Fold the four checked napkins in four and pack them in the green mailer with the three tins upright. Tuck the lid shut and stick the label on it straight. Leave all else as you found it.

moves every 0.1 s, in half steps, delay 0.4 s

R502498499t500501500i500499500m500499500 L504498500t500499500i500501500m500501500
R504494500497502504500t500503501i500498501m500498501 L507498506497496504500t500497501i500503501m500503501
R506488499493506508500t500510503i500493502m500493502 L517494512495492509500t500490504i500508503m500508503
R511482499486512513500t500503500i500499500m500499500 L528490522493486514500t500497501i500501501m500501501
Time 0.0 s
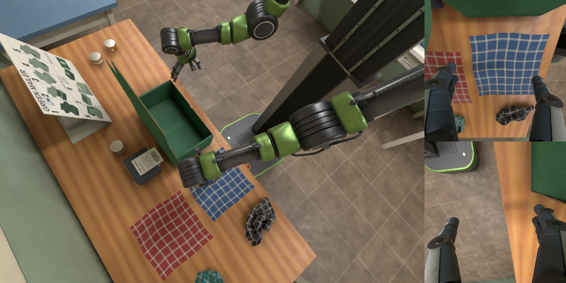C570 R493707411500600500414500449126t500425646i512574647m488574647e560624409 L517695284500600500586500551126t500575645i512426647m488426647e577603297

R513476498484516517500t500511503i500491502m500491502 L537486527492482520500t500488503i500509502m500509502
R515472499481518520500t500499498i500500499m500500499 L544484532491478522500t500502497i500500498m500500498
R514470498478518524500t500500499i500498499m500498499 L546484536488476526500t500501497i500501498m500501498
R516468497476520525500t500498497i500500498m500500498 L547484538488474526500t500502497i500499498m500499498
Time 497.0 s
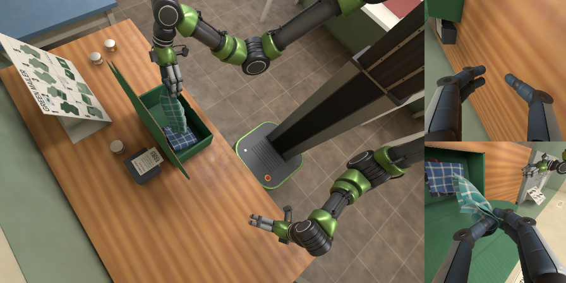C570 R485646343524567430556431454000t500494647i512505648m488506648e556639381 L566699238437574521571567477033t500525645i512475647m488475647e658654283

R486502518499498498500
R467508538500496496500
R449512560501496493500
R440516570502496490500
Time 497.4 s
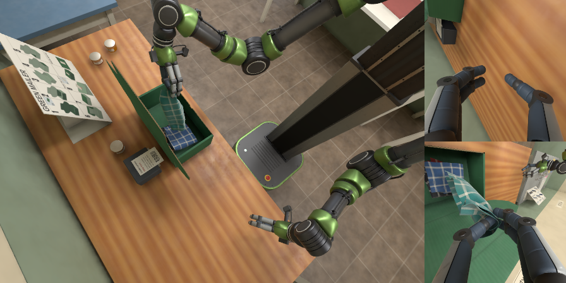C570 R485646343524567430556431454000t500494647i512505648m488506648e556639381 L566699238437574521571567477033t500525645i512475647m488475647e658654283

R447520565504494489500
R458524551504494489500
R475532527506496490500
R493538508510500493500
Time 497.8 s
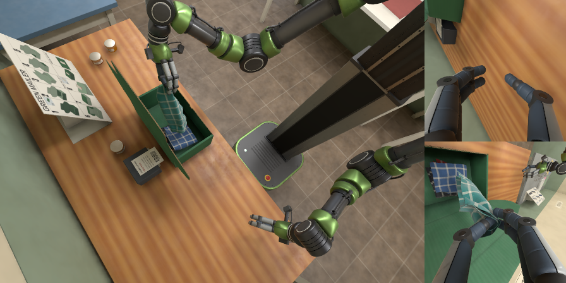C570 R479647349527566430555430455000t500494647i512505648m488506648e550635384 L566699238437574521571567477033t500525645i512475647m488475647e658654283

R505542491513500494500
R512542483513502494500
R520536473
R528526465507500497500
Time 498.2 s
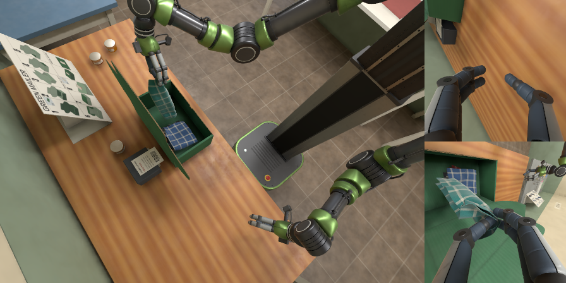C570 R472652357534566432552427455000t500494647i512505648m488506648e545630386 L566699238437575521571567477033t500525645i512475647m488475647e658654283

R537516452504500498500
R545512441504500498500
R551510436503500496500
R552512433
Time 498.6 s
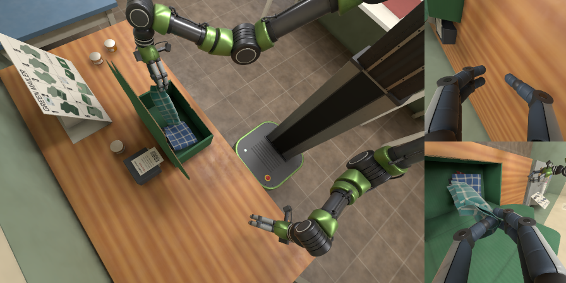C570 R473659354536568436549428450000t500494647i512505648m488506648e546631384 L566699238437574521571567477033t500525645i512475647m488475647e658654283

R550514437503500496500
R545518441
R542520445504500498500
R540524448504500500500
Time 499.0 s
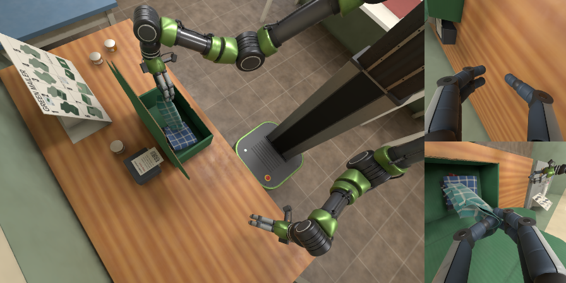C570 R480662345537569438548429449000t500494647i512505648m488506648e552636379 L566699238437575521571567477033t500525645i512475647m488475647e658654283

R539526451506500499500
R539528451506500499500
R538530453506500499500
R536534454507500501500
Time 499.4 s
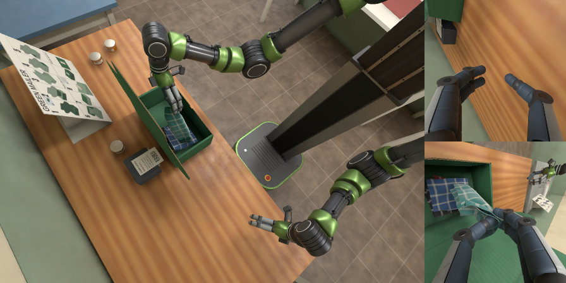C570 R487665335537570439547429447000t500494647i512505648m488506648e557639375 L566699238437574521571567477033t500525645i512475647m488475647e658654283

R534536455507500501500
R530538457508500503500
R532538460508500503500
R530538461510502502500
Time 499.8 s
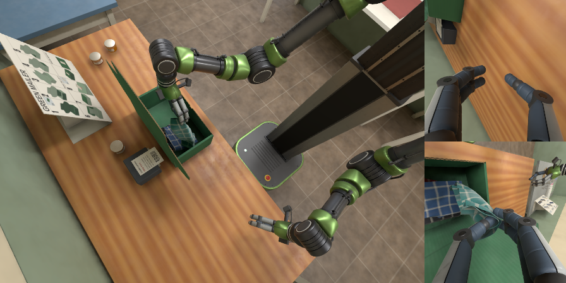C570 R493670327538572442547431445000t500494647i512505648m488506648e562642372 L566699238437574521571567477033t500525645i512475647m488475647e658654283

R529538464511502504500
R528540465512500503500
R527542467513500505500
R525540468513500505500
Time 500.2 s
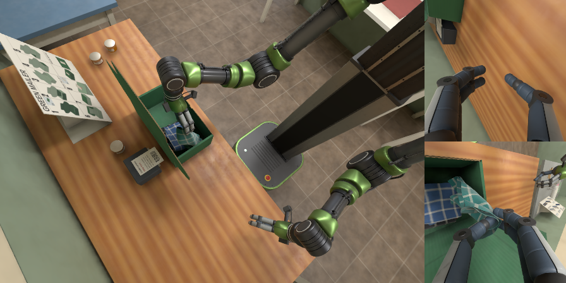C570 R498677320537575445548434442000t500494647i512505648m488506648e566644369 L566699238437574521571567477033t500525645i512475647m488475647e658654283

R523536474511500504500
R519528480511500504500
R512518488
hold
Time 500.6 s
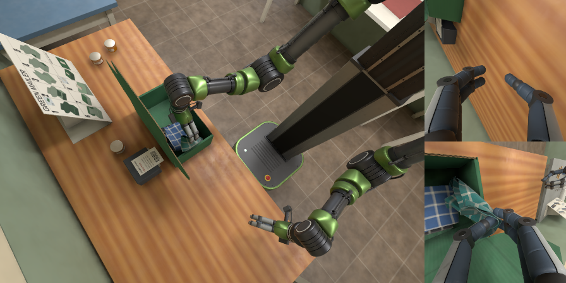C570 R503684314535580451549439437000t500494647i512505648m488506648e569645366 L566699238437574521571567477033t500525645i512475647m488475647e658654283

hold
hold
hold
hold
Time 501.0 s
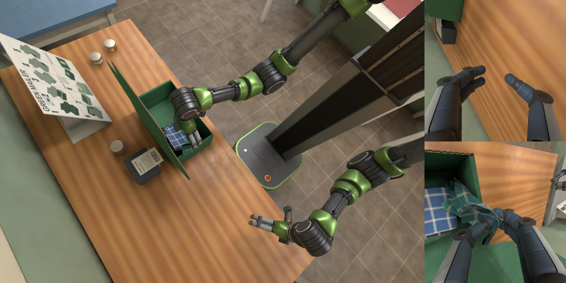C570 R505689311534583455550444434000t500494647i512505648m488506648e571645365 L566699238437574521571567477033t500525645i512475647m488475647e658654283

hold
R501482506495502503500
R500462509491502504500
R498442514485504505500
R496430515481504507500
R498422519477504508500
